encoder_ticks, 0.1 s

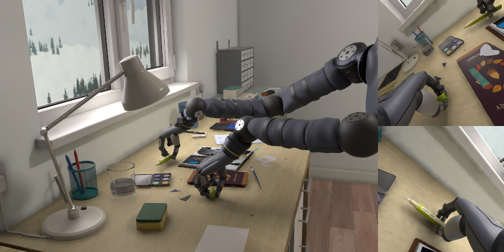R joints 42 44 -28 70 19 -74 48, 640 -512 28, -1 -9 -100, 74 -67 5, 12, tips 15 34 125, 24 60 125, 6 60 125, -10 43 56, -22 42 51. L joints 71 -6 -89 62 41 -60 57, 599 -165 16, 0 0 -100, -93 37 0, 10, tips 15 -32 124, 23 -57 125, 7 -58 125, -10 -43 56, -22 -42 51. Torso joints 606. Camera 925 795 474, -26 -93 -24, -96 28 -4
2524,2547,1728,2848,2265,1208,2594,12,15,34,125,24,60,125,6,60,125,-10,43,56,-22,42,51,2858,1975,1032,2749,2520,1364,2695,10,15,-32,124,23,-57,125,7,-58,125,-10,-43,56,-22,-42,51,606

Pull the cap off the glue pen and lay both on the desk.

2514,2542,1727,2837,2257,1227,2600,0,17,48,121,23,54,123,6,54,123,-10,42,56,-21,41,52,2855,1974,1031,2746,2518,1366,2696,0,17,-44,121,22,-50,123,6,-53,123,-10,-43,56,-22,-42,51,606
